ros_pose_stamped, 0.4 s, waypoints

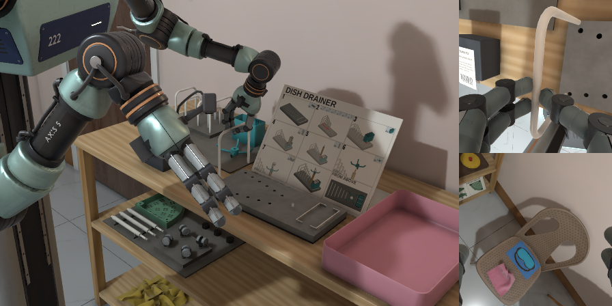R 506 -286 1231, 65 -9 -75, 41 -79 45, 126, tips 0 -75 146, 12 74 147, -12 74 147. L 262 535 981, -43 18 -89, 82 -33 -46, 3, tips 0 11 145, 12 -9 147, -12 -9 147. Base. Camera 716 -870 1606, -28 86 -43, 95 32 1
right_pose: {position: {x: 0.5059, y: -0.2863, z: 1.2314}, orientation: {x: 0.892, y: 0.285, z: 0.315, w: 0.154}}
right_gripper: {position: 0.1261}
right_thumb: {thumb_x: 0.0000, thumb_y: -0.0749, thumb_z: 0.1456}
right_index: {index_x: 0.0115, index_y: 0.0737, index_z: 0.1467}
right_middle: {middle_x: -0.0115, middle_y: 0.0737, middle_z: 0.1467}
left_pose: {position: {x: 0.2616, y: 0.5351, z: 0.9812}, orientation: {x: -0.806, y: -0.542, z: 0.129, w: 0.201}}
left_gripper: {position: 0.0033}
left_thumb: {thumb_x: 0.0000, thumb_y: 0.0112, thumb_z: 0.1452}
left_index: {index_x: 0.0115, index_y: -0.0090, index_z: 0.1468}
left_middle: {middle_x: -0.0115, middle_y: -0.0093, middle_z: 0.1470}
base: {forward: 0.0000, left: 0.0000, turn_left: 0.000}

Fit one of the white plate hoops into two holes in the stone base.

right_pose: {position: {x: 0.5061, y: -0.2869, z: 1.2316}, orientation: {x: 0.892, y: 0.286, z: 0.316, w: 0.152}}
right_index: {index_x: 0.0115, index_y: 0.0736, index_z: 0.1468}
right_middle: {middle_x: -0.0115, middle_y: 0.0736, middle_z: 0.1468}
left_pose: {position: {x: 0.2635, y: 0.5294, z: 0.9672}, orientation: {x: -0.804, y: -0.544, z: 0.130, w: 0.204}}
left_gripper: {position: 0.0000}
left_thumb: {thumb_x: 0.0000, thumb_y: 0.0027, thumb_z: 0.1419}
left_index: {index_x: 0.0115, index_y: -0.0025, index_z: 0.1441}
left_middle: {middle_x: -0.0115, middle_y: -0.0020, middle_z: 0.1438}
base: {forward: 0.0001, left: -0.0001, turn_left: 0.001}
